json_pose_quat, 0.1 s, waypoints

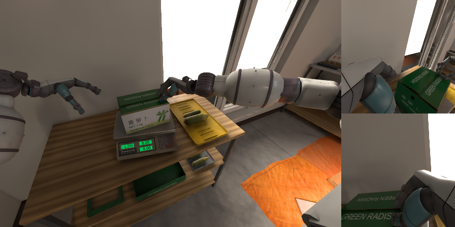R 738 -239 271, 27 67 -69, 96 -17 21, 15, tips 21 41 153, 30 75 155, 6 76 154. L 782 97 311, -27 -63 -72, -86 49 -11, 119, tips 21 14 152, 30 -130 153, 6 -131 154. Base. Head -24 39. Camera 157 -35 652, 71 -32 -63, -41 -91 0
{"right": {"position": [0.738, -0.239, 0.271], "rotation": [0.168, -0.680, -0.620, -0.354], "gripper": 0.015, "thumb": [0.021, 0.041, 0.153], "index": [0.030, 0.075, 0.155], "middle": [0.006, 0.076, 0.154]}, "left": {"position": [0.782, 0.097, 0.311], "rotation": [0.292, 0.449, -0.813, 0.229], "gripper": 0.119, "thumb": [0.021, 0.014, 0.152], "index": [0.030, -0.130, 0.153], "middle": [0.006, -0.131, 0.154]}, "base": [0.000, 0.000, 0.000], "head": [-0.421, 0.687]}

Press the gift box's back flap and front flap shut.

{"right": {"position": [0.737, -0.245, 0.289], "rotation": [0.168, -0.679, -0.620, -0.354], "gripper": 0.041, "thumb": [0.021, 0.028, 0.153], "index": [0.030, 0.088, 0.155], "middle": [0.006, 0.097, 0.155]}, "left": {"position": [0.783, 0.102, 0.311], "rotation": [0.291, 0.445, -0.817, 0.224], "thumb": [0.021, 0.013, 0.152], "index": [0.030, -0.129, 0.154], "middle": [0.006, -0.130, 0.155]}, "head": [-0.404, 0.671]}
